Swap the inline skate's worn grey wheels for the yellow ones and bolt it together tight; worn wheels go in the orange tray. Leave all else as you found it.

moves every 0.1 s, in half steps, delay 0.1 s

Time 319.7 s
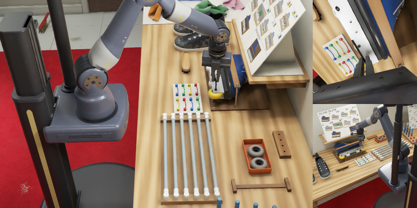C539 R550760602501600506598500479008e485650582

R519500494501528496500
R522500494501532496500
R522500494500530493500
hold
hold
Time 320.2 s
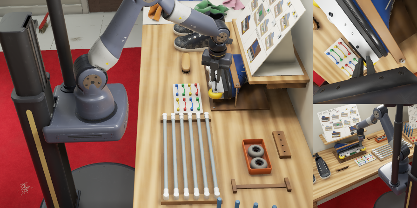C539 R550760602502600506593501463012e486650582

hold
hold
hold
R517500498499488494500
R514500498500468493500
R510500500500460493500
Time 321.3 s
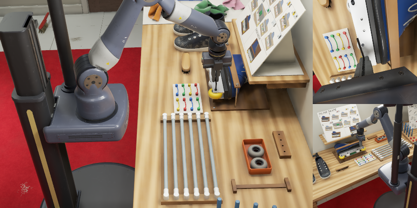C539 R550760602500600507600499509004e485650582

R500494497
R500490497498502499500
R497490500493522500500
R495492506488546503500
R496496512490574503500
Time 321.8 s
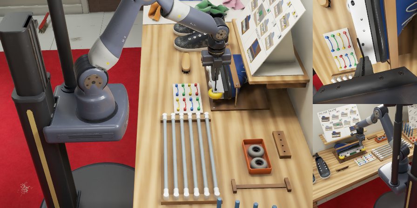C539 R549758602501600503600499501004e484649582

R494500518496596502500
R493502520500606500500
R493502522502606501500
R494500521502608501500
R493500520500608500500
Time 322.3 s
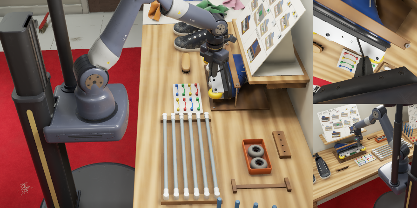C539 R548758608501600500561500421004e483649586

R492502521500608500500
R494502521500606500500
R494500521502608501500
R493500520502608501500
R493500520500608500500
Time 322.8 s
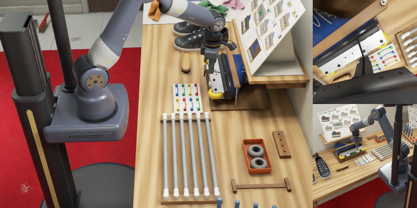C539 R547757614500600501464501407004e483650588

R494502521500608500500
R494502521500608500500
R493502520500606500500
R495506516500588500500
R500514513500568500500
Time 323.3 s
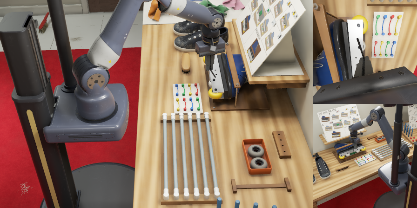C539 R546758620501600500402501479004e483650591

R504524505500538500500
R507528500501512498500
R508518499
R511506498
R514500498
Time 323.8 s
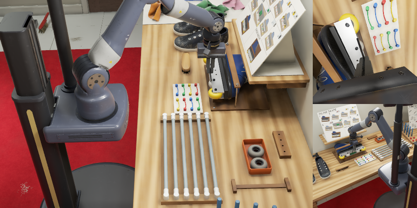C539 R547763621500600500400500503004e486653593

R517502498
R517504498
R514504498
R512504497
R511504498
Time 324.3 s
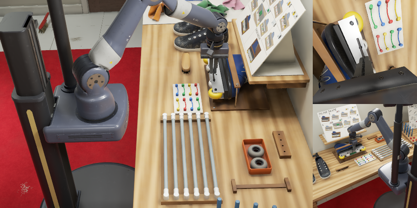C539 R550763621500600501400500503005e488655593

R510506497
R508508499
R507508498
R504506498
R504506498
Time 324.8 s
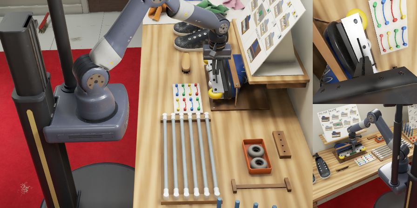C539 R553765621501600500400501503005e490657594

R504506498
hold
hold
hold
R498488499500502500507
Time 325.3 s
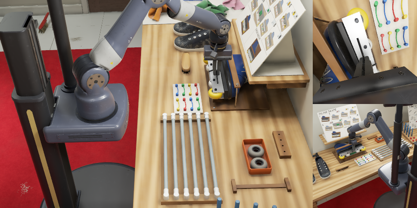C539 R554766621501600501400501503005e491658594

R497470498
R486448499
R468438499500502500500
R438450499500512500500
R414470498499520502500
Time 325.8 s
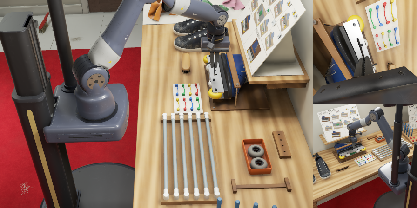C539 R549754621501600501400501505005e485652592

R404486498499522502500
R401496499499522502500
R400502498500520500500
R400506498500522500500
R402516497499524502500
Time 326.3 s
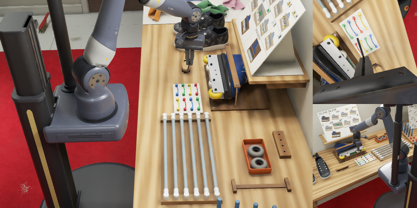C539 R522752621501600500403501526005e467641589

R407528498499524502500
R414548498499520502500
R430564498502514501500
R448580496502508501500
R464586498
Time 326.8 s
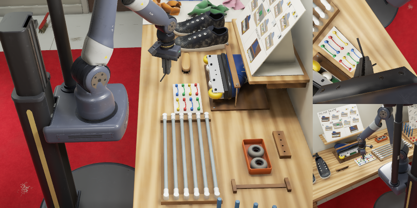C539 R500764621500600500410500543005e459638589

R478582499
R491566498500500500500
R497546498
R500530497
R501520496
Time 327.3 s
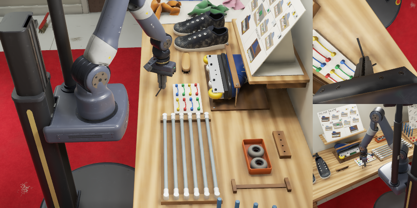C539 R496781621500600499410500543005e470646600

R502516497
R502516497
R504516498
R502514497
R501514498
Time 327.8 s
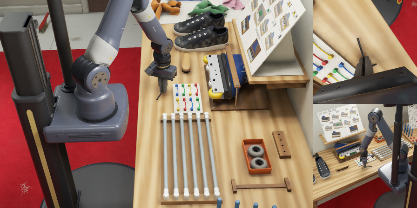C539 R497786621500600500410500543005e473649602

hold
R500506500500500500517
hold
R500502497
hold
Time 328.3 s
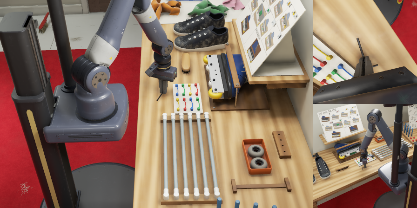C539 R497787621500600499410500543005e475650603

hold
hold
hold
hold
R498486499
R497470500
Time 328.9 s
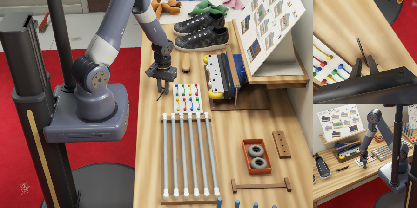C539 R497787620500600499410500543022e475650603

R497452500
R497442500500500500538
R497442500
R498444499
R498436499
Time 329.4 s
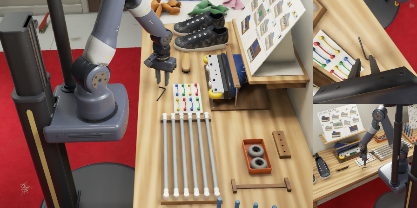C539 R497774621500600500410500543031e465642595

R500430500
R500438500
R500450497
R500464497
R501478498
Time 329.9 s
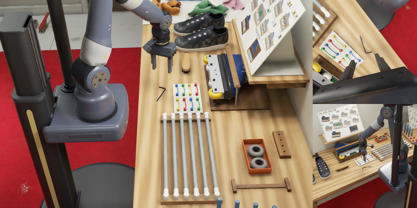C539 R497757621500600500410500543060e453636586

hold
R498500499
R498502499
hold
hold
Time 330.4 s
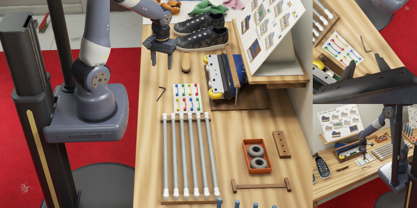C539 R497754621500600499410500543060e451635584

hold
hold
hold
hold
hold
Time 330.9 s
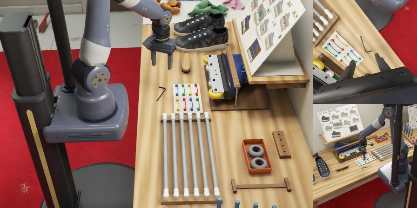C539 R497754621500600499410500543060e451635584

done
